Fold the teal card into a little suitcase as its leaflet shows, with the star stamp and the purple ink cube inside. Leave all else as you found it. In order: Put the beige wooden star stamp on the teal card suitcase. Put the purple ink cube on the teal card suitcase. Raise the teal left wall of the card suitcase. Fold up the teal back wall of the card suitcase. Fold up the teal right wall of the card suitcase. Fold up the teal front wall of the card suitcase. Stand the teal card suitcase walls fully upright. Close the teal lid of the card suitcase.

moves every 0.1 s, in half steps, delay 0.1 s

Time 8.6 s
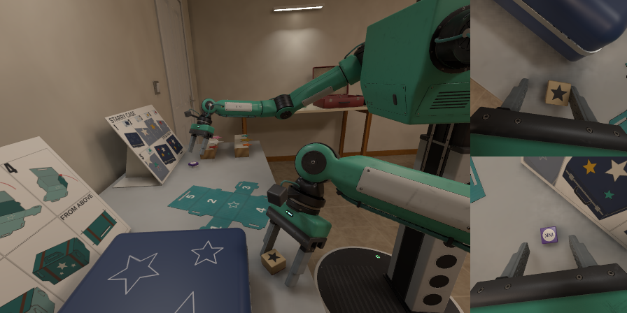C520 R450575474469586461422500562067e559535517 L514588327462590479452500588066e610550284

hold
L504482503
L506466504
L508450507
L509448513
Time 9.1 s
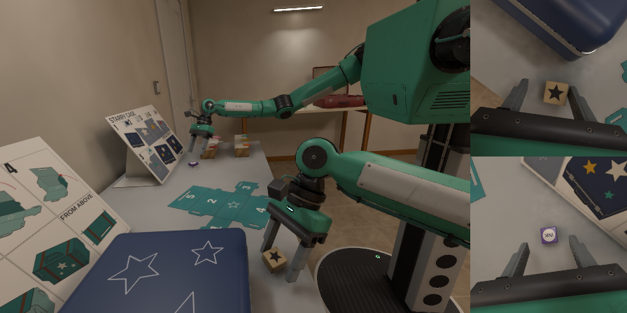C520 R450575474468586461422500562067e559535517 L515584327462590479452500588066e609549283

L506472521500502500500
L501506524
L495530513500502500500
L492538502
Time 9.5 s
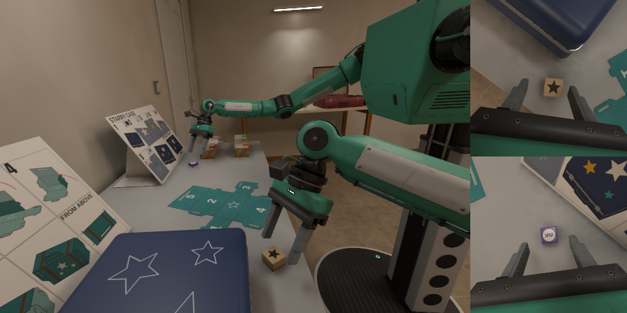C520 R450575474468586461422500562067e559535517 L515581331461590480453500588066e607550285

L492534497
L495528498
L500514500
L503504501
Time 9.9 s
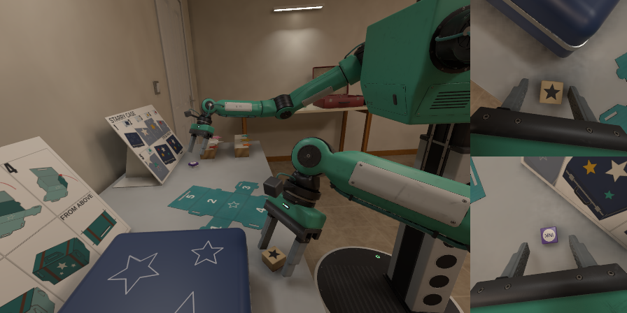C520 R450575474468586461422500562067e559535517 L513588331461590480453500588066e608552286

hold
hold
L501496502500500500460
L501496502500500500460
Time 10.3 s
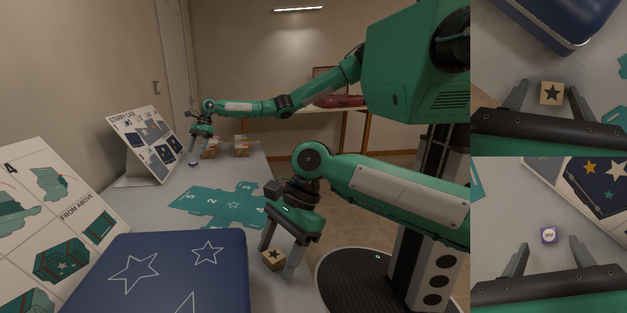C520 R450575474468586461422500562067e559535517 L513588331461590480453500588054e608552286

L503498501498500501468
hold
L503498501500500500500
hold
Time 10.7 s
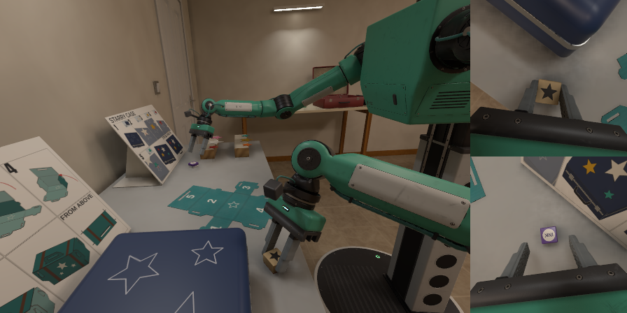C520 R450575474468586461422500562067e559535517 L513588331461590479453500588035e608552286

L503490501
L503476501
L503456505500502500500
L504436512500504500500
